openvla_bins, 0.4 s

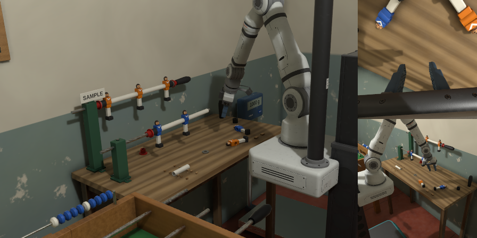R 220 -33 1918, -16 81 56, -20 53 -82, 42. Base. Camera 692, -5 -95 -30

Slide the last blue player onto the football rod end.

157 142 143 132 176 156 97 128 128 128
